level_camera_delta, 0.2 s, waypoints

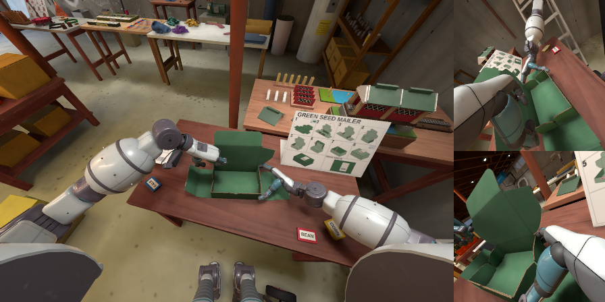R 148 700 316, -90 43 -10, -7 7 99, 119, tips 21 -23 146, 31 146 140, 7 148 144. L -72 585 349, 3 99 14, -100 4 -3, 23, tips 24 -28 133, 25 -88 135, 9 -54 93. Base. Head 0 54. Camera 744, 0 81 59, 100 0 0

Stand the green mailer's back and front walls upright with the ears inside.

R499501500499500500500t498525507i499491503m499483504 L461502489489482486501t500500500i499500501m500500500 B500500500
